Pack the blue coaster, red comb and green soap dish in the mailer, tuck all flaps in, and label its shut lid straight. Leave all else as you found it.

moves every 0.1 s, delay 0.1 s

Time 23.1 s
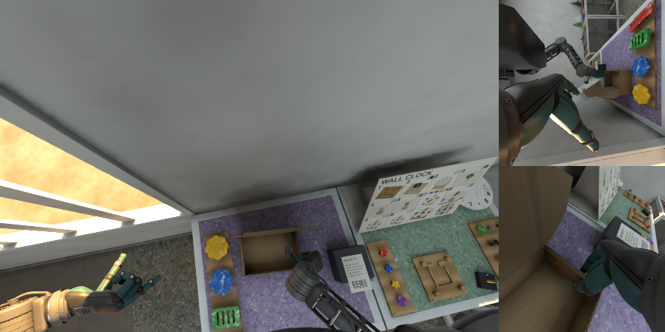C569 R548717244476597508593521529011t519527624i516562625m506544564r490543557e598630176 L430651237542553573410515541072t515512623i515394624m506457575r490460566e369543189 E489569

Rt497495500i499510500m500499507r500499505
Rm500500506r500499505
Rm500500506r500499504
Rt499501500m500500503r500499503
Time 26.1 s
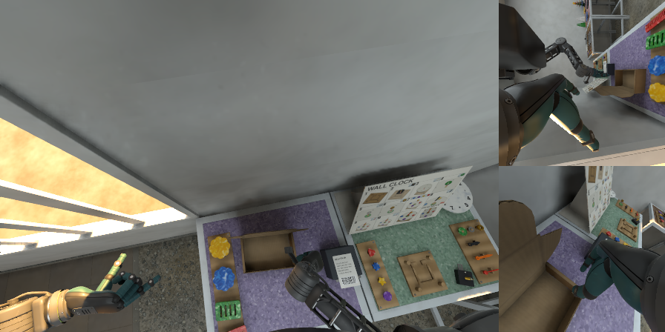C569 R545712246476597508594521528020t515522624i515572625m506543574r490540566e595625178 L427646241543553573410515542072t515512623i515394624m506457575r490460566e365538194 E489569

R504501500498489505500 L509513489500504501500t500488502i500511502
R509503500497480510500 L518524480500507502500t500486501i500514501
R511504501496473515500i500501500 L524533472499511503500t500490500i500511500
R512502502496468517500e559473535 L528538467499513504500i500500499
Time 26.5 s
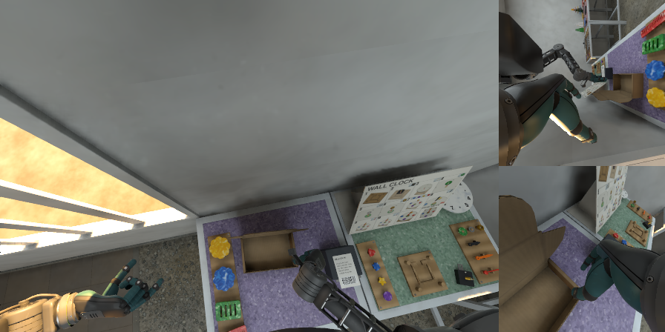C569 R546712246468595501586529542027t515518624i515576625m506543574r490540566e603622180 L431651236546554570413513547053t515500625i515407626m506457575r490460566e364543193 E489569

R510499502497466518500e558470545 L528539467499513504500t500494500i500507500m500500499r500500499
R508497501499466518500e553467551 L528539467499513504500t500498500i500503500m500500499r500499500
R507496500500466519500 L528539466499512504500t500494500i500508500
R507495500502466520500 L528539466500512504500t501482498i501518498m500500497r500500498
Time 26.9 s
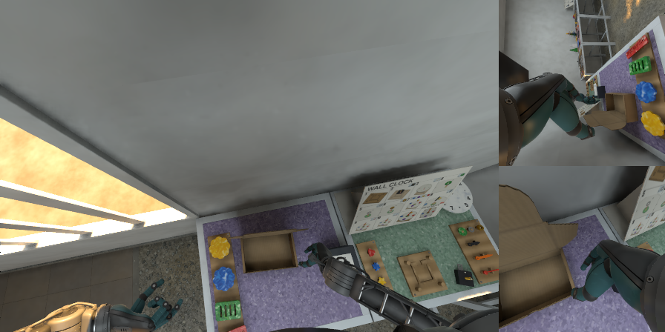C569 R551717243452584477548548574028t515517624i515577625m506543575r490540566e628615195 L445673219555557561422509562041t515492625i515415626m506456574r490460566e364566185 E489569

R507494500503468520500 L526538468500512504500t500498500i500503500m500500501r500501500
R507494500504475517500 L522531474499511504500t499506500i499492500r500500501
R506495501504482514500 L516523480499509503500m500500502
R503495500504485512500 L513519483499507502500
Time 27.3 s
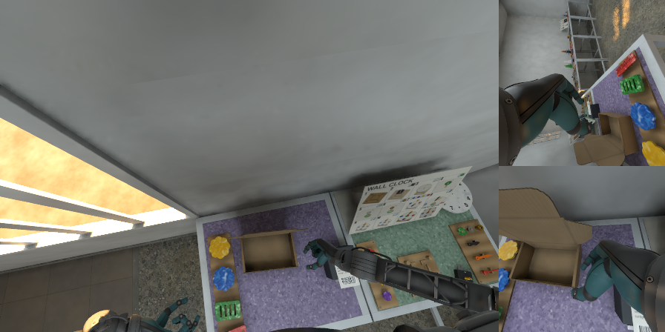C569 R552709244445571456494549587028t515517624i515577625m506543575r490540566e638597222 L455685207562561550434505575036t515489625i515418625m506457574r490460566e367584174 E489569

R503495501505486511500 L514520483499507502500
R505495501506487512500 L517523480500508503500
R506494500507487513500 L518525478500509503500
R506492499508486514500e499494518 L520528476499509503500
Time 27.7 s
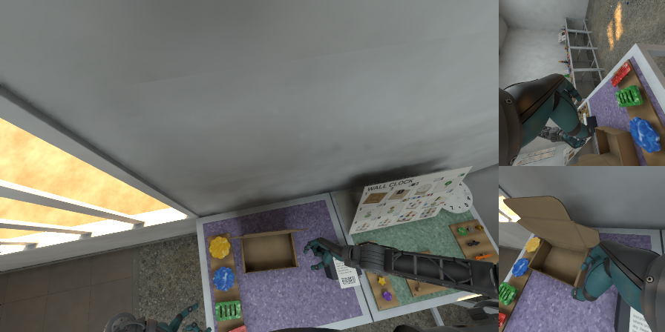C569 R553707244444566450471541587028t515517624i515577625m506543575r490540566e639594233 L461693200564563544441504581040t514491625i515415625m506457574r490459566e371591171 E489569

R507489497513485518500e500498505 L524533472499510504500
R510486494519485521500 L528537467499512504500
R512483496525489521500 L529539466499513504500
R512481497529496518500 L527538469500513504500
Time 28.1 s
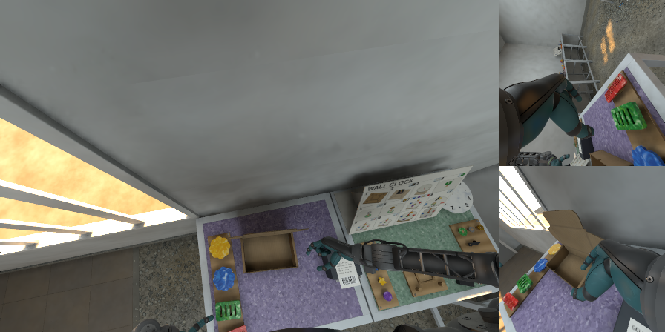C569 R557702243437561452444507582028t515517624i515577625m506543575r490540566e639592235 L473709186568566532456502590040t514491625i515415625m506457574r490459566e382609168 E489569

R511481497530503511500 L521530474500510503500
R511483497529508504500 L514520482500507503500
R509485498527511497500 L506510491
R508486497526513492500 L502503498
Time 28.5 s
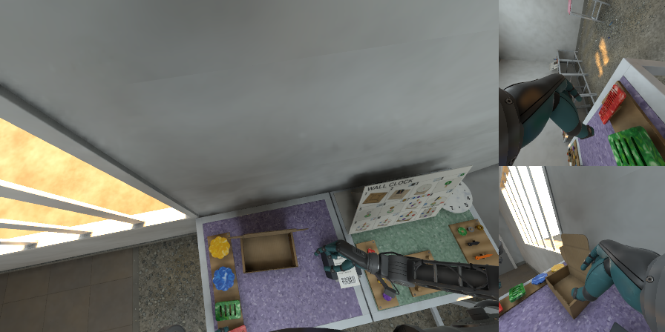C569 R561695243428566478447469579028t515517624i515577625m506543575r490540566e640590231 L480720177568569524467500594040t514491625i515415625m506457574r490459566e389617167 E489569

R507487497525514488500 L500500500
R507488497523514484500
R506489497522513481500
R505490497521512480500
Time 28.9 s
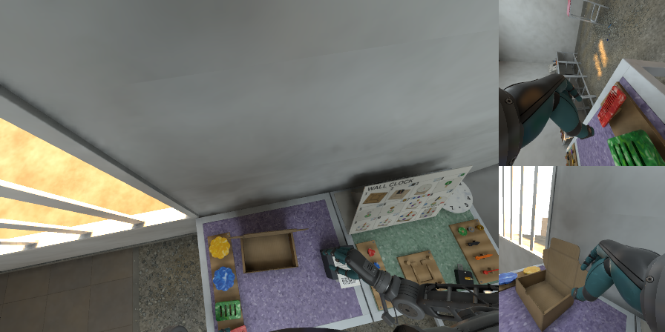C569 R565689243443579522456448573028t515517624i515577625m506543575r490540566e643585226 L481721176568569523468500595040t514491625i515415625m506457574r490459566e389617167 E489569

R504493498517510482500
R503495499511507487500
R502497500506504493500
hold
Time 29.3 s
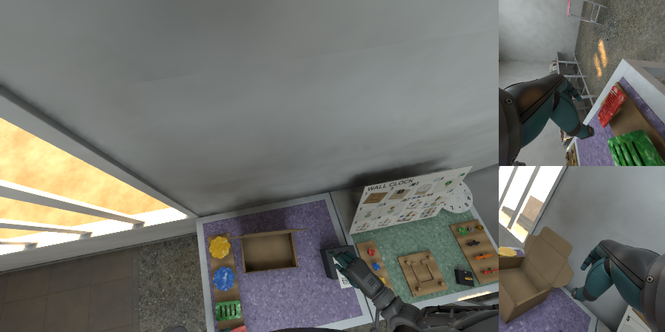C569 R568686244465582545453443568028t515517624i515577625m506543575r490540566e643585223 L481721176568570523468500595040t514491625i515415625m506457574r490459566e389617167 E489569

hold
L500501500
L500506500
L500513500500499500500
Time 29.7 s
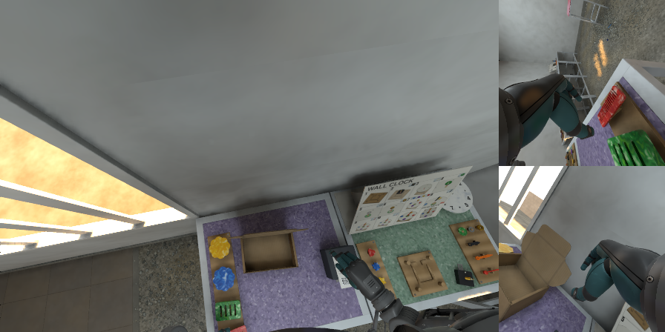C569 R568686244467582547453443567028t515517624i515577625m506543575r490540566e643586222 L481721176568570523468500595040t514491625i515415625m506457574r490459566e389617167 E489569

L500520501500498500500
L500525501
L500525500500499500500
L500522500
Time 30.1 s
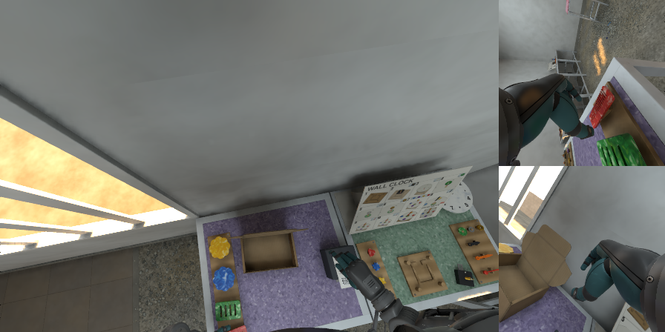C569 R568686244467582547453443567028t515517624i515577625m506543575r490540566e643586222 L481729176568569525466500594040t515491625i515415625m506457574r490459566e394622167 E489569

L500516499
L500510500
L499505500
hold
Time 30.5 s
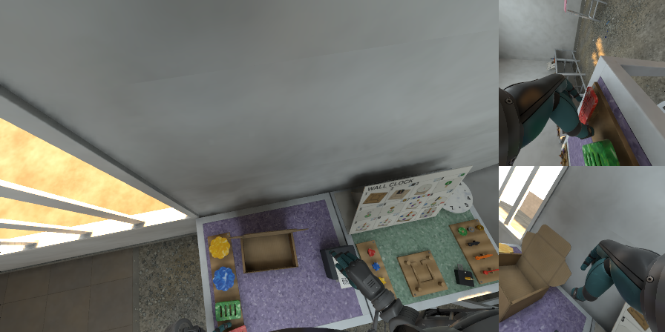C569 R568686244467582547453443567028t515517624i515577625m506543575r490540566e642586222 L481736176568569525466500594040t514491625i515415625m506457574r490459566e399626168 E489569

hold
Lt500495500i500505500
hold
Li500505500
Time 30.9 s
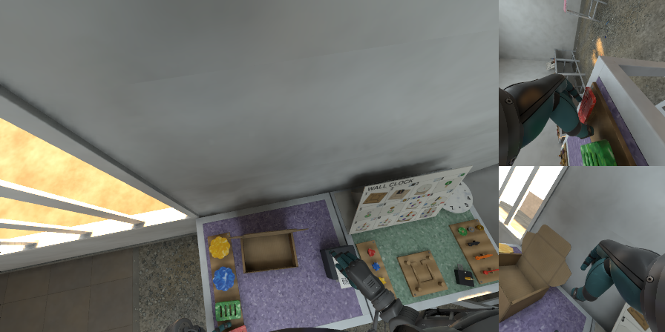C569 R568686244467582547453443567028t515517624i515577625m506543575r490540566e643586222 L481737176568569525466500594037t514489625i515417625m506457574r490459566e399626168 E489569

Lt500497500i500505500
Li500505500
Lt500497500i500505500
Lt500496500i500505500
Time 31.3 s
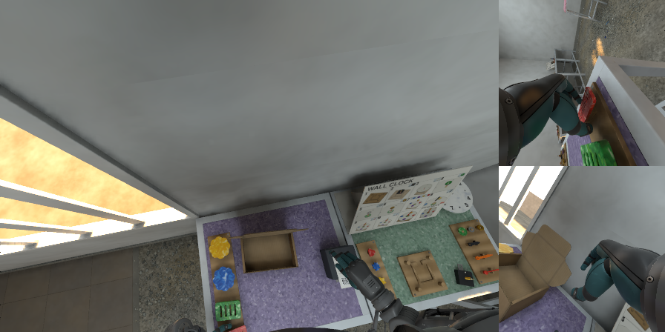C569 R568686244467582547453443567028t515517624i515577625m506543575r490540566e643586222 L481737176568569525466500594029t514485625i515424625m506457574r490459566e399626168 E489569

Lt500496500i500505500
Lt500495500i500505500
Lt500495500i500505500
Lt500495500i500505500
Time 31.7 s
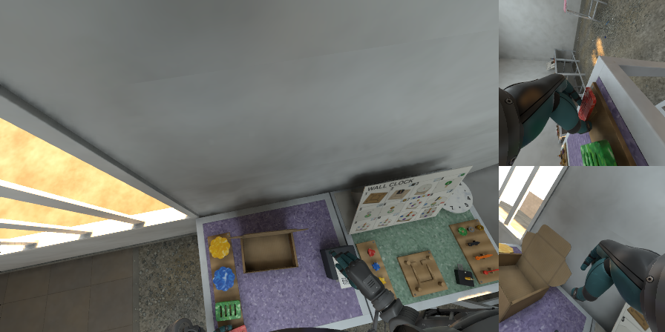C569 R568686244467582547453443567028t515517624i515577625m506543575r490540566e643586222 L481737176568569525466500594022t514480625i515429625m506457574r490459566e399626168 E489569

Lt500499500i500501500
Lt501495499i501505499m500500499r500500499
Lt501491498i501509498m500500497r500500497
Lt501488497i501512497
Lm500500497r500500497
Lt501488497i502512497m500500497r500500497
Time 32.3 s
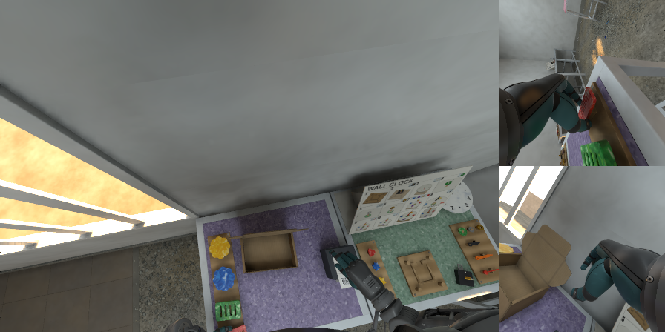C569 R568686244467582547453443567028t515517624i515577625m506543575r490540566e643586222 L481737176568569525466500594018t515477624i515431625m506457572r490459564e399626168 E489569

Lt501488498m500500497r500500497
Lm500500497r500500497
L501499500
L501492500m500500497r500499497
